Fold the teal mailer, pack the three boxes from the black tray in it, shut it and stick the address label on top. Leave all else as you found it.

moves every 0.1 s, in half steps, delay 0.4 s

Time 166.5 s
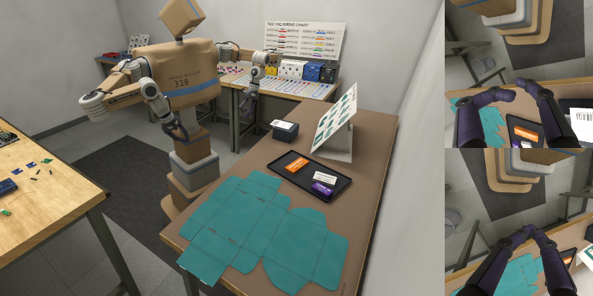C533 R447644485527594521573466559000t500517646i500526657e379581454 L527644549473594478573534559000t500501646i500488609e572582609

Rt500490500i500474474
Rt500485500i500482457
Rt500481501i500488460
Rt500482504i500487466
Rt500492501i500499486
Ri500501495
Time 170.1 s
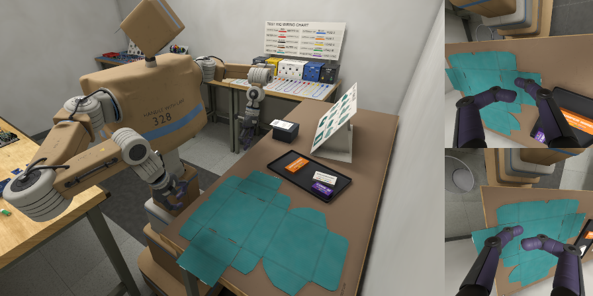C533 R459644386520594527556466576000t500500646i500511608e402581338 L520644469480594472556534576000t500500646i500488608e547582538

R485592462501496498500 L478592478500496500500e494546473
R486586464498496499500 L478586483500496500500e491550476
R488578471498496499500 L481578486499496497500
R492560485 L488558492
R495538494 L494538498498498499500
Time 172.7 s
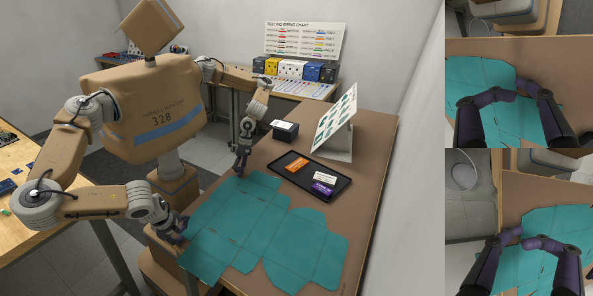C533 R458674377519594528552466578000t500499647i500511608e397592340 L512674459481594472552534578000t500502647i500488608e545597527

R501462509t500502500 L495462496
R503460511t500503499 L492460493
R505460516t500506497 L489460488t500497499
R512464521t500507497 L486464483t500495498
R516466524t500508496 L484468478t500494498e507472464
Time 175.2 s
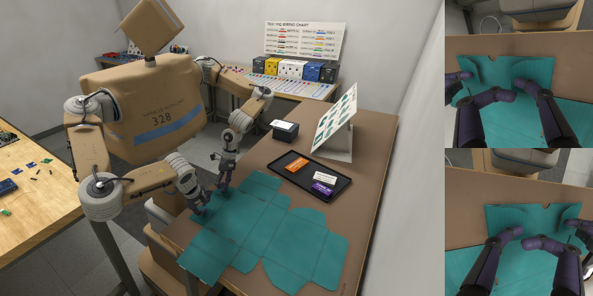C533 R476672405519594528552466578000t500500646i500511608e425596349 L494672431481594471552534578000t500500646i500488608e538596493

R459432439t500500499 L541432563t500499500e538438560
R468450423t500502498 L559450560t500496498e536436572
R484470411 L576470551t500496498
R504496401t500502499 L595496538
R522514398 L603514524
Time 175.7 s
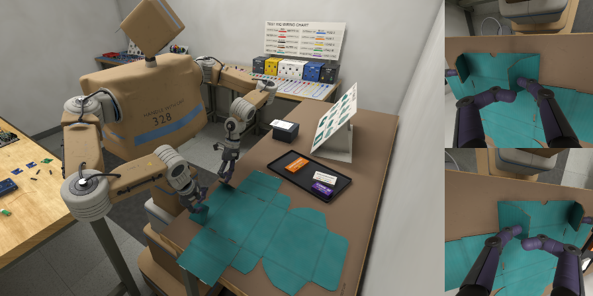C533 R472661398519594528552466578000t500497648i500511608e421590345 L499661438481594471552535578000t500505648i500488608e543591498

R540524401498500499500 L608524505501500498500
R556524409497500497500 L607524486499500496500
R570524419495500494500 L603524467497500495500
R580524427495500494500 L599524458495500494500
R585522430494500494500 L599524454496500492500
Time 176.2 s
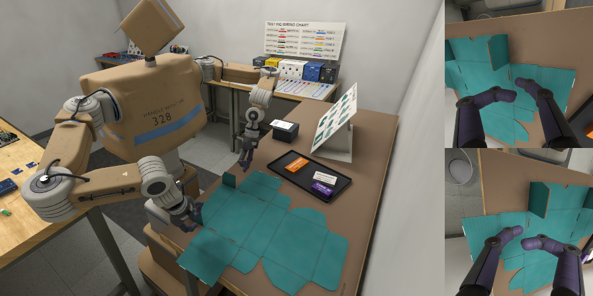C533 R472659374519594529552465578000t500500646i500511608e408583340 L521658448481594471552535578000t500501646i500488608e549582517

R584524434 L595522452
R575528442495502496500 L583524455496498492500
R561532452495502496500e609502579 L568530465
R539534470493500496500 L542538480
R519534487 L516540490
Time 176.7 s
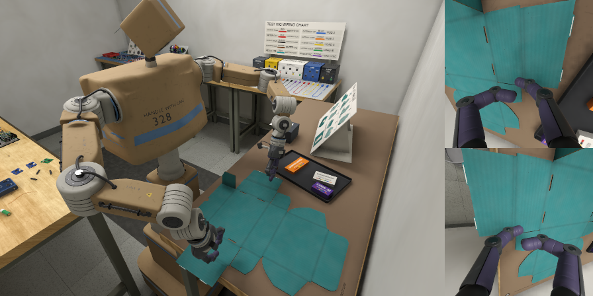C533 R491665353522594528550465579000t500500646i500511608e422584344 L547665438484594469553534577000t500501646i500488608e548583512

R501526503 L499526497
L496508501499500497500
hold
Rt500498501
hold
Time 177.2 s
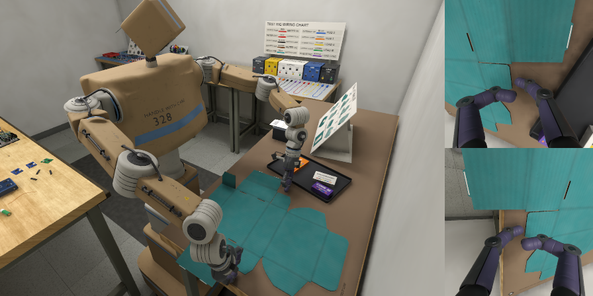C533 R502675344524594525550466580000t500500646i500511608e444586359 L560675432486594468554534577000t500500646i500488608e544586498

R501498511 L492498493
R505498516t500497502 L488498486
R508498521499500497500 L484498478499500497500t500502501
R507498523 L485498481
R503498518 L488498486t500502502
L492496493
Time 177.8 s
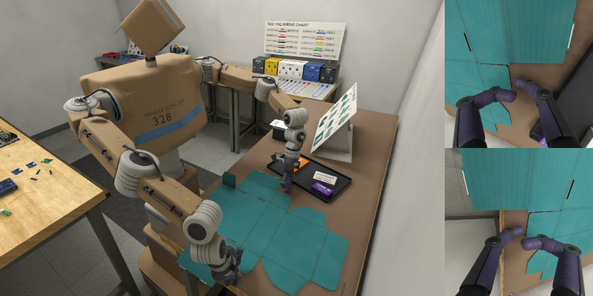C533 R502675344524594525550466580000t500501645i500511608e445587360 L560675431487594467554534577000t500499645i500488608e543587498

R498492512t500499501 L493490496
R500480513t500500501 L493480496
R498468512 L491470495t500498499
R498460512t500503499 L491462495
R499458516 L488458492t500495498
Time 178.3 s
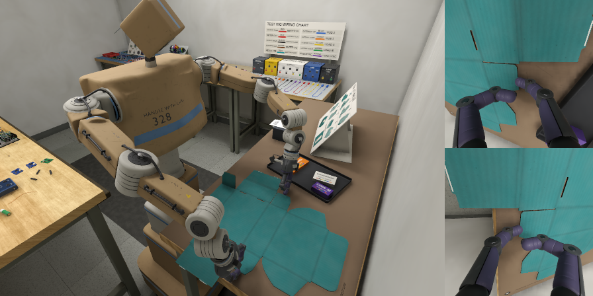C533 R504674346525594524550466580000t500499647i500511608e445587360 L558674428488594467554534577000t500502647i500488608e542587495

R502460521t500505498 L487458488t500494498
R507462525t500506497 L484462484t500494497
R511466531t500507497 L479464479t500493497
R516470536t500508496 L476468471t500493496
R518474541503500499500t500509496 L471474466t500493496
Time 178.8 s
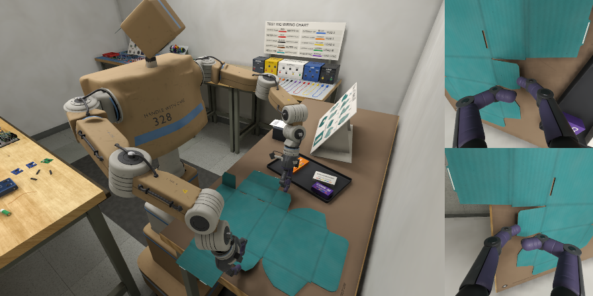C533 R505668347525594524550466580000t500495649i500511608e442582356 L557668426488594467554534577000t500504648i500488608e544584496

R524484550t500509496 L468484461t500494497
R527492555 L465490458
R525500554 L463498457t500501501
R523506553t500498501 L463504457
R522516551t500497502 L465516459
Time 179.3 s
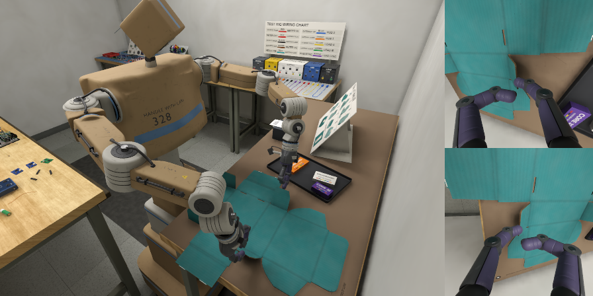C533 R509659353526594523550466580000t500504644i500511608e443578356 L553659420488594467554534577000t500495643i500488608e542579491

R524528550t500495503 L466526460t500505503
R520538544t500493505 L471538466t500506504
R519542540t500493505 L472544468t500507505
R514546534t500492504 L477546474t500508505
R510546528t500492503 L479546479t500508505
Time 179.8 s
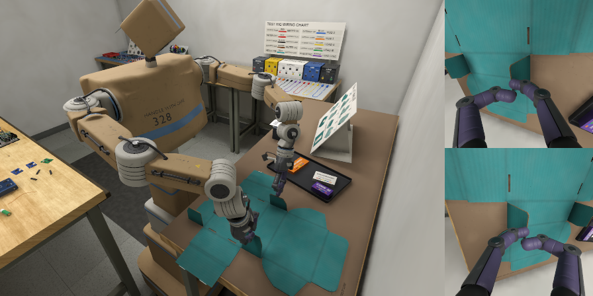C533 R517659365526593524549465580000t500510640i500511608e447579361 L546659409487593467554535576000t500490640i500488608e537579482

R505532518t500493503 L487530489t500506503
hold
hold
hold
R487474494 L502476515
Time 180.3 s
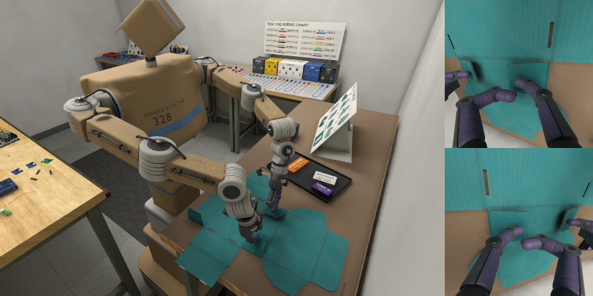C533 R522671373525594525550466580000t500499647i500511608e455586373 L540671401487594467554534577000t500501647i500488608e524586469

R479446481 L510446528
R465428458t500498501 L527428548
R452430447 L533428567t500501500e570460577
R438444443t500503498 L531442581t500497498
R428460448501500503500t500504498 L522458589501502503500t500496498
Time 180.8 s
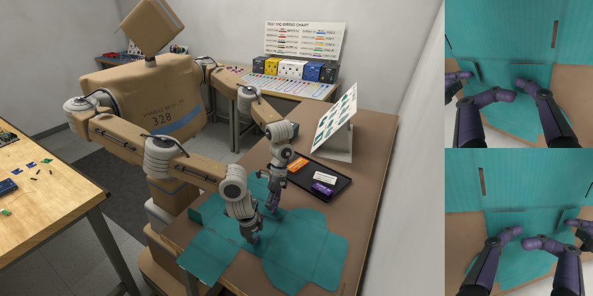C533 R522671373525594524550466580000t500498647i500511608e455586374 L540671401487594467554534577000t500502648i500488608e524586469

R414482452503500505500 L513482598503500505500
R404504459505500506500e431500447 L504504606505500506500
R398516466505500506500 L493516609505500506500
R393518473 L485518608505502506500
R392516483503498503500 L475518605503502505500
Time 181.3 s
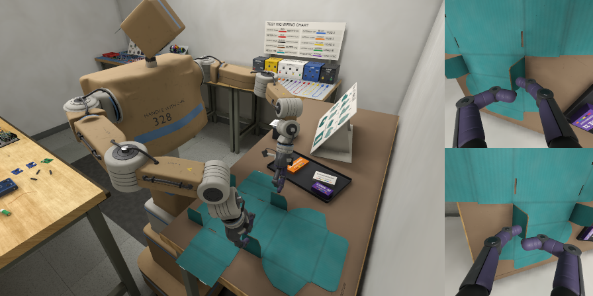C533 R508656358525594524550466580000t500499647i500511608e437578352 L549655419488594467555534577000t500501647i500488608e544579496

R392516489503498503500 L467518603503500505500
R390518495503500505500 L463516604503500505500
R392518497503500505500 L463518604
R394522496503500503500 L464522600503500505500
R403526497503500503500 L465526592e485502575
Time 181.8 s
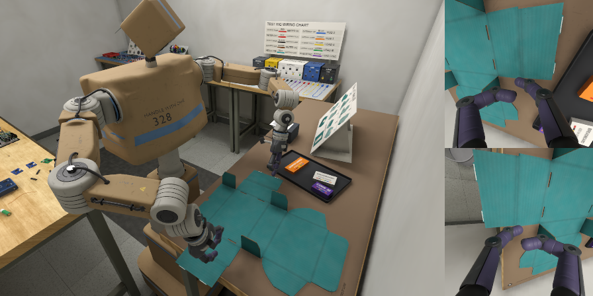C533 R485659351523594526551466579000t500500647i500511608e418580342 L547659443484594470554534577000t500500647i500488608e549582516

R434534498 L476532562
R466538500 L488538532
R492540499 L497544510
R499538502 L499540502
R499526502 L499524502
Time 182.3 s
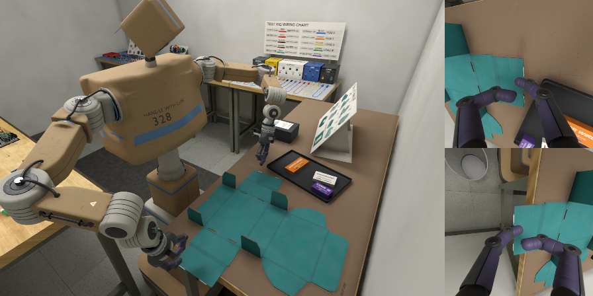C533 R458665350520594528552466578000t500500647i500511608e394583338 L538665469482594471552534578000t500500647i500488608e546585540

L497508501
L497500501
hold
hold
Lt500502501
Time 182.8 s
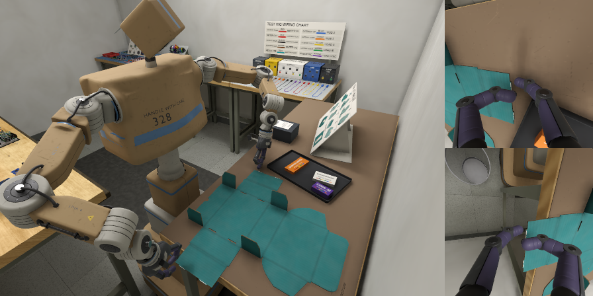C533 R454675349519594529552466578000t500500647i500511608e392587339 L537675473481594472552534578000t500499646i500488608e545589543

hold
Lt500503501
hold
R499498502
hold
Lt500503502
R500496506 L492498498
R503496516 L487498489
R507496523 L482498484t500503502
R507496523 L481498481
R505496518 L484500484
R503496511 L488500490
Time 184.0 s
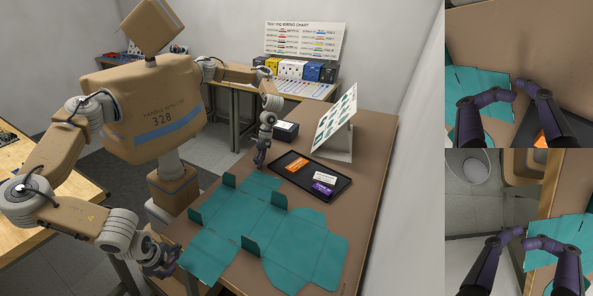C533 R454675350519594528552466578000t500500647i500511608e392587339 L536675473481594471552534578000t500500646i500488608e545589543

R502492507t500502499 L492494493
R501482504 L491486495
R503470505t500504498 L491474495t500498500
R502464507t500505498 L494466494t500497499
R505460512t500506497 L494460492t500495498
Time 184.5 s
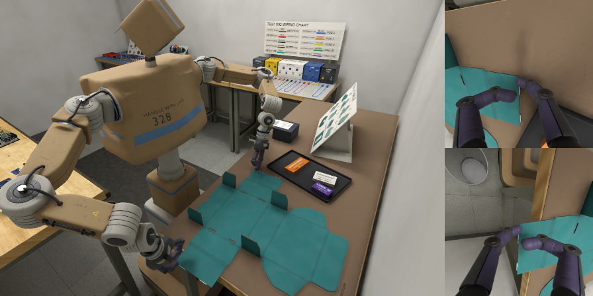C533 R456675354519594528552466578000t500497647i500511608e393587339 L534674469482594472552534578000t500502647i500488608e545589540

R506460514t500507497 L491460489
R511464518t500508496 L486462483t500493497
R514466523e516484497 L484464478t500492496
R518470529t500509496 L479468473t500490496
R521472534t500509496 L477472467t500489495
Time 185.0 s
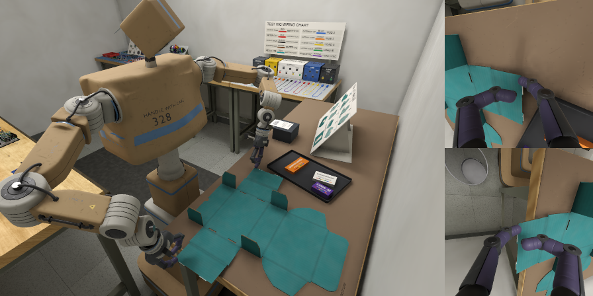C533 R456668355519594528552466578000t500496648i500511608e392585338 L532669468482594472552534578002t500507650i500488608e546587540

R525478541t500509496 L471476459
R529488547t500508497 L465484451t500487494
R529496547 L462496446t500488495
R529502547t500501500 L464504449t500495498e502506446
R514506523t500499501 L483506476t500498499
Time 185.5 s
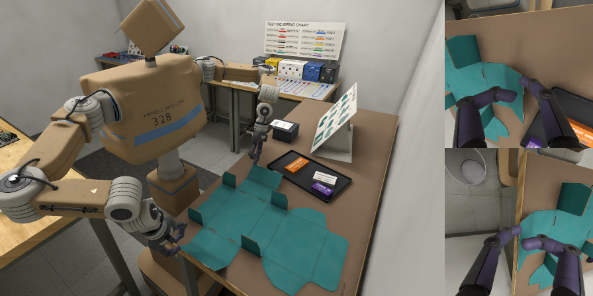C533 R459660359519594527553467578000t500499646i500511608e395581338 L530660465482594473552533579004t500508650i500488608e548584535

R486508483t500497502 L510508520
R464500453t500494504 L531500554t500501501
R457490444t500491506 L536488564t500505503
R468464461t500491506e475470494 L526462544t500506504
R487426481t500492504e491444495 L511426518t500509506e505446516
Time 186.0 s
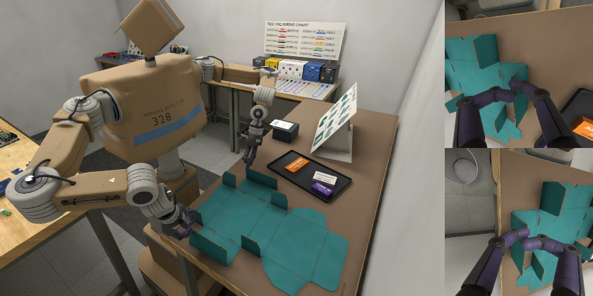C533 R466659369519594528552466578000t500512640i500511608e402582338 L523659454481594472552534578000t500490640i500488608e549584524

R498424499t500496502e501444496 L499424502e508442496
R499454504 L498454499t500505503
hold
Lt500501500
R499498502
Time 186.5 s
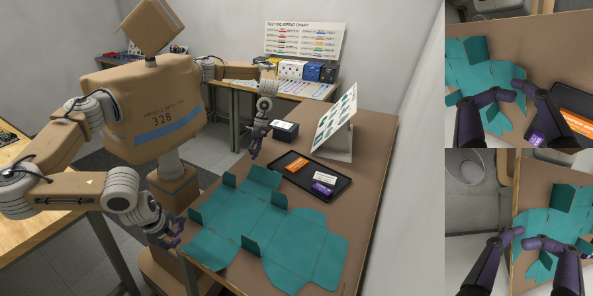C533 R459652359519594528552466578000t500502646i500511608e393576337 L530652464481594471552534578000t500495644i500488608e548579536

hold
hold
R499498504
hold
hold
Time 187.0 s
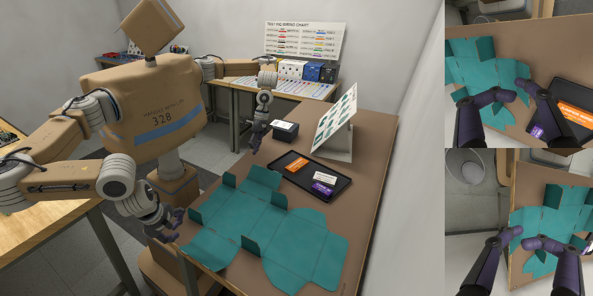C533 R460646359519594528552466578000t500500646i500511608e393572337 L530646464481594471552534578000t500500646i500488608e549574536

hold
Lt500504501i500500504
Lt500522506i500491521
Lt500547507i500467537
Lt500559500i500451532
Lt500550493i500449515
Lt500529493
Li500485498
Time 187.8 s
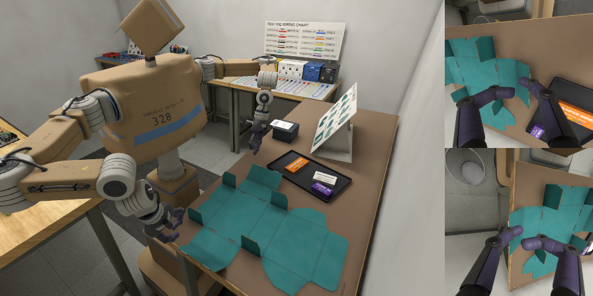C533 R460647359519594528552466578000t500500646i500511608e393572337 L530647464481594471552534578015t500514651i500484623e549574536

Lt500505498i500495499
Lt500502499
hold
L497496501t500499500e500516494
Lt500499500e499522496
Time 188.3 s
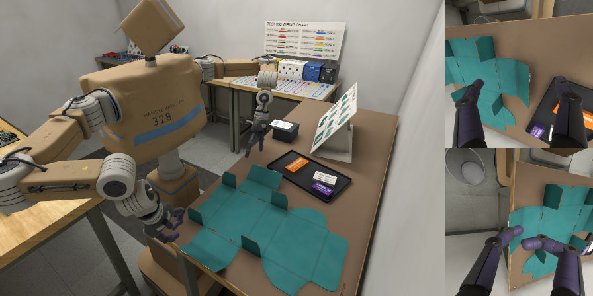C533 R460647359519594528552466578000t500500646i500511608e393572337 L530647464481594471552534578126t500574647i500427647e549574536

R503502490508510501500 L493498483503502497500
R514510469526530504500 L480498443507508490500e511488413
R522516450540546506500 L470494409510510482500
R525520441546554508500 L466494395511512478500
R523522446546554508500 L465492397511512478500
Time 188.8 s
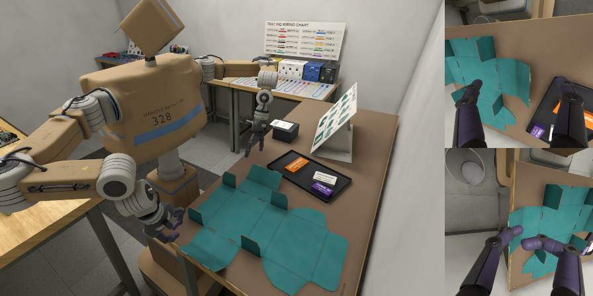C533 R460647359519594529553465578000t500500646i500511608e393572337 L529646464481594472552534578126t500574646i500426646e548577536

R517528459544552512500 L465494399511512478500
R513532471543550518500 L464496401511510478500
R510536482543550522500e570526516 L466500401509510478500
R507542492546548527500e583526524 L467512404508510482500
R501544496545546529500e587540532 L470536417507510485500
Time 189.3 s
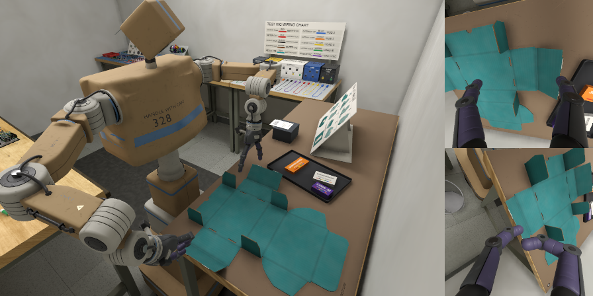C533 R466652347530581551580449533000t500500646i500511608e398578337 L523646440494598482564518575126t500575646i500426646e548573504

R501544498543544528500 L472564435503506490500
R500544500543544528500 L476582450
R501542509543542528500 L480592464
R504542520540538525500 L483592474
R513536533531530520500e500554527 L487578481
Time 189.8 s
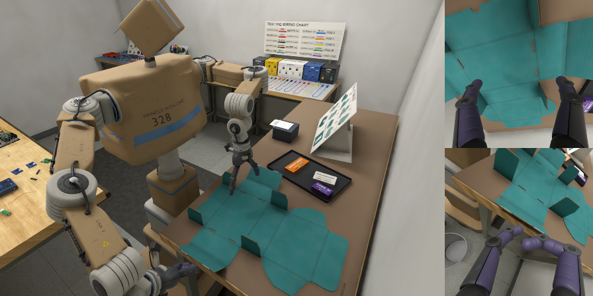C533 R468663343539564566592467478000t500500646i500511608e415586342 L515651416508599491571501570126t500575646i500426646e529569472

R525526548e500522513 L494558492498502499500
R527514548 L497536501
R516502530
R503498511
R499496504500500500500 L500510506500500500500i500501501
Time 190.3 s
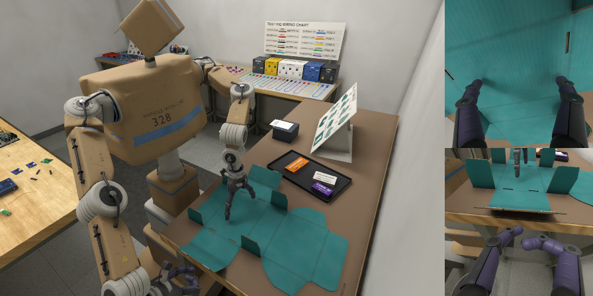C533 R471674348548550572583500445000t500500646i500511608e422603351 L511673407509599491572500570126t500575646i500426646e515583462

Lt500499501
Li500502501
R505494510
R514494523500502500500 L500510506t500498501
R519490533
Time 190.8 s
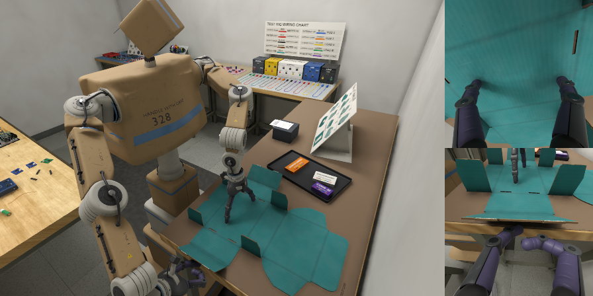C533 R473675351548550572583500445000t500500646i500511608e423603351 L511674407510599490572500569126t500575645i500425646e514584462

R515484532 Li500502501
R510478522
R507472517
R507468517 Li500503501
R509464519t500499500e493488489 Lt500497501
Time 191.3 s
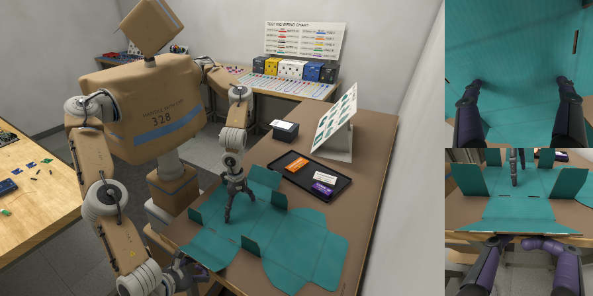C533 R476674355549550572583500444000t500500646i500511608e424603352 L510674407510599490572500569126t500575646i500425646e514584462

R512460523e485490487
R512456529e465500485
R514454534e445514481
R516454535t500498501e438518485
R518456535e451516491 Li500504502
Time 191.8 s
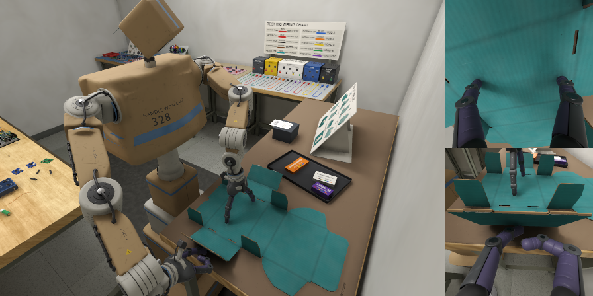C533 R478668358549550571583500444000t500501646i500511608e424600350 L510674407510599490572500569126t500575646i500425646e514584462

R521458538t500497501e468510496 Lt500496501
R510476522t500498501e483498495
R486502485e502476488
R455524450e509462484 Li500505502
R430526436t500499501e497460482
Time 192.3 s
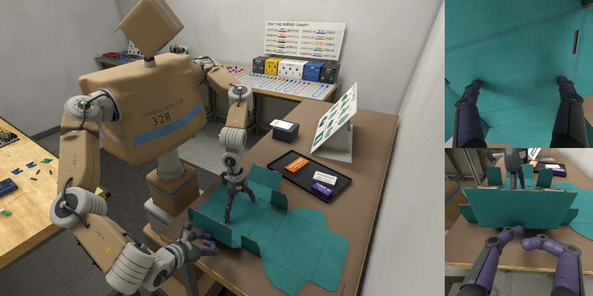C533 R483658365548550572583500444000t500500646i500511608e411602347 L510674407510599490572500569126t500575646i500425646e514584462

R418518449493496496500t500499501e469468480 Lt500496502
R416510474483486488500t500501500e446476479 Li500506502
R424504503472474483500e427480485
R438498529461464477500 Lt500495502
R447492542455458471500
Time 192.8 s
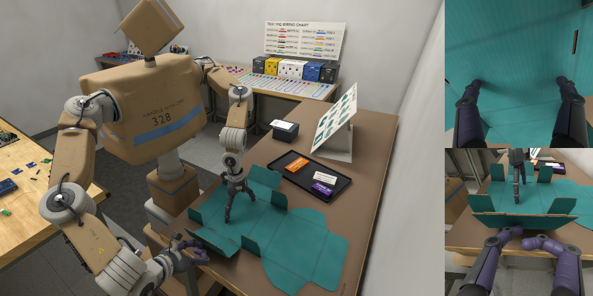C533 R474660357549550572583500444000t500499647i500511608e408597344 L511674407510599490572500569126t500575645i500425646e514584462

R450490545453456470500
R450490545455458471500
R453490548455458471500 Li500506503
R461492557457456470500 Lt500494503i500507503
R475496572462454469500
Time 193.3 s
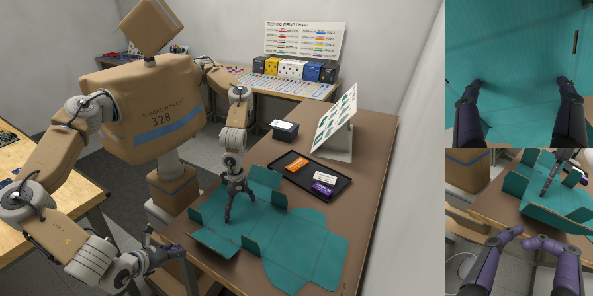C533 R457662360540563567591470473000t500500646i500511608e388592340 L510674407510599490572500569126t500575646i500425646e514584462

R492502586464452468500
R513504598470452469500 Lt500494502
R527506607476454471500
R532508611478454470500
R533512601481460475500 Li500508503
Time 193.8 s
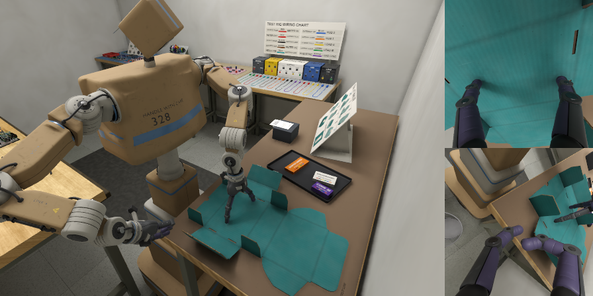C533 R447661374536576554580445525000t500500646i500511608e372586342 L510674407510599490572500569126t500575646i500425646e514584462

R537516581486474483500
R535516555492486491500
R521510527 Lt500494502
Li500509503
hold
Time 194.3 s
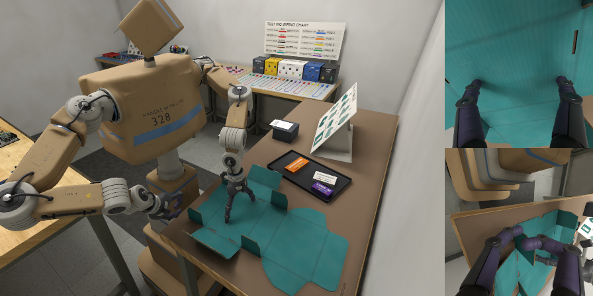C533 R454664399534579551548439562000t500500646i500511608e381594342 L511674407510599490572500569126t500575646i500425646e514584462

hold
R516484490 Lt500493502
R531472481 Li500509503
R541462475
R539460477
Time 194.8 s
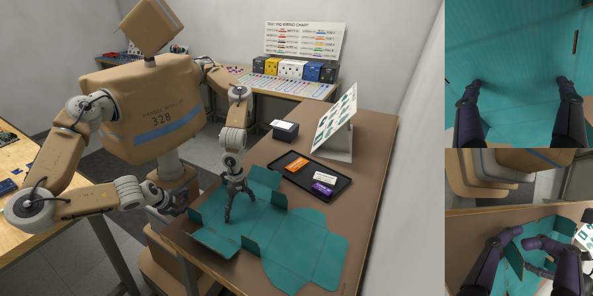C533 R458666404534579551545439565000t500500646i500511608e388599343 L510674407510599490572500569126t500575646i500425646e514584462

R544462474 Li500510503
R547468471501500498500
R550476468 Lt500492503i500510504
R552484468t500497501
R552494468 Li500511504
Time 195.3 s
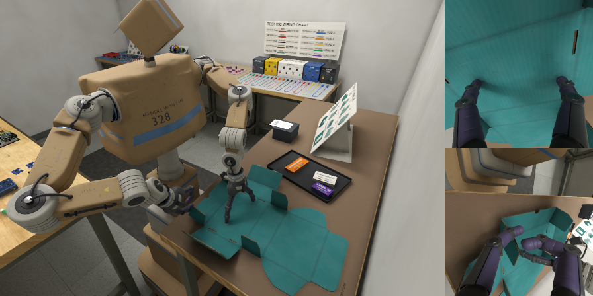C533 R465659399534579551545439565000t500501646i500511608e392596342 L511674407510599490572500569126t500575645i500425646e514584462

R552500468498500499500
R548510469t500496501
R539514475t500496502
R503504499t500495502 Li500511504
R462488526 Li500512504
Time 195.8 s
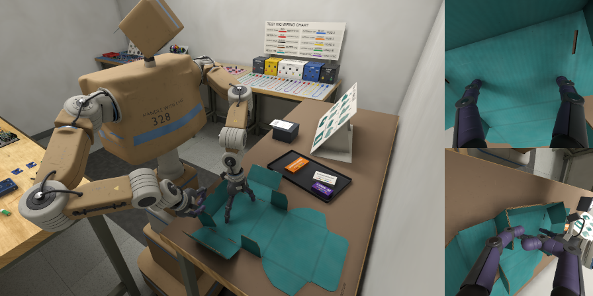C533 R478655391535578552544438565000t500502645i500511608e401594341 L511674407510599490572500569126t500575646i500425646e514584462

R436488543e451496491
R431498547t500495502e449500494
R444500539t500495503e461502498 Lt500491503
R462490526e473496498
R494464500t500499501 Li500512504
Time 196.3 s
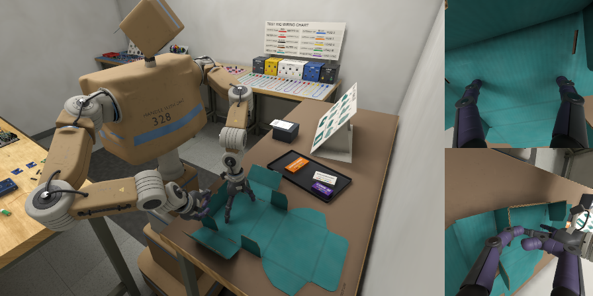C533 R479655390535579551544438565000t500501645i500511608e404594342 L511674407510599490572500569126t500575646i500425646e514584461

R523446474t500503499
R557456451499500497500t500504498
R581476442495500494500 Lt500491504
R596492436494500492500
R596502436492500491500 Li500513505
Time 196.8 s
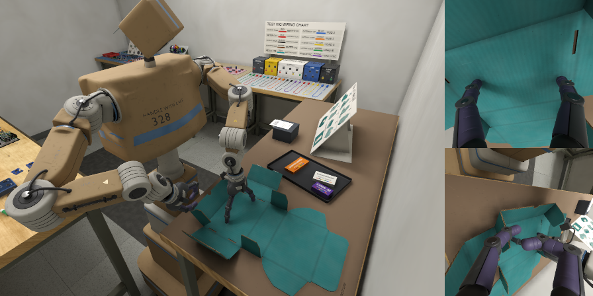C533 R471649394535579551544438565000t500497648i500511608e397590340 L511674407510599490572500569126t500575646i500425646e514584462

R596506436492500491500
R597506438493500489500
R600506437491502489500 Li500513504
R598506436491502489500
R595506440492502491500 Lt500491503
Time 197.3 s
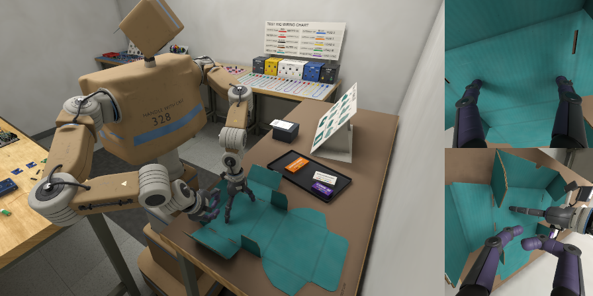C533 R492647379539578548540438568000t500500646i500511608e409588341 L511674407510599490572500569126t500575646i500425647e514584461

R589510444492502491500e615464568
R572530458492502493500e609484587 Lt500492503i500513504
R556552467492502493500e593524598 Lt500492502
R537562482
R520562496
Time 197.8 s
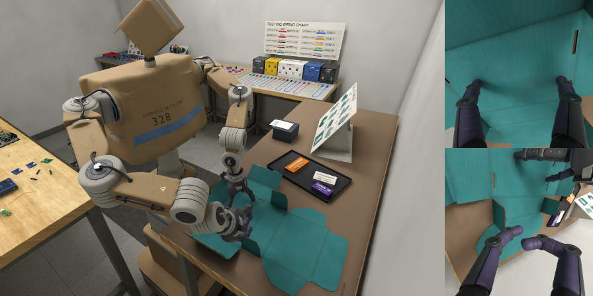C533 R517649362545577545535438570000t500500646i500511608e432583349 L510674407510599490572500569126t500575646i500426647e514584462

R509562505
R501544509
hold
R496504505499500497500 Li500513504
R496500505 Lt500492503
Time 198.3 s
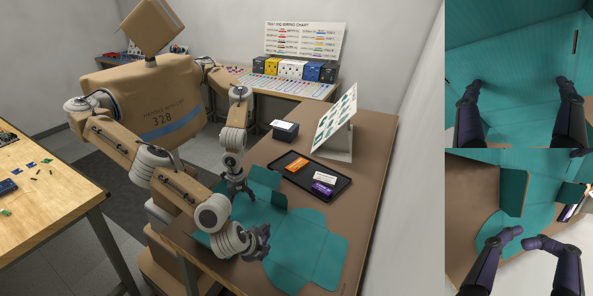C533 R528662356548577542534439572000t500500646i500511608e451588368 L511674407510599490572500569126t500575646i500426647e514584461

hold
hold
hold
R487492508500504500500e491468470
R474484517500502500500e474448442
